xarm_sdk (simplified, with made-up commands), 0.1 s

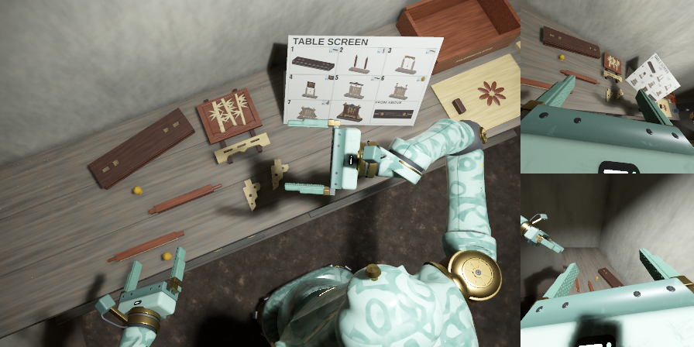R 438 -2 491, 50 86 -7, 80 -42 43, 110. L 390 332 341, 77 -41 -50, -18 -88 44, 110. Base. Camera 255 150 1212, 24 -11 -96, -43 -90 0
right.set_servo_cartesian([437.9, -2.3, 490.8, 99.2, -64.0, 141.7])
right.set_gripper_position(850)
left.set_servo_cartesian([389.7, 332.0, 341.2, 138.7, -48.5, 21.6])
left.set_gripper_position(850)
base.move(0.0, 0.0, 0.0)

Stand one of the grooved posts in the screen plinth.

right.set_servo_cartesian([437.9, -2.5, 490.8, 99.2, -64.0, 141.8])
left.set_servo_cartesian([389.7, 331.8, 341.3, 138.7, -48.6, 21.6])
base.move(3.4, 50.7, -2.9)
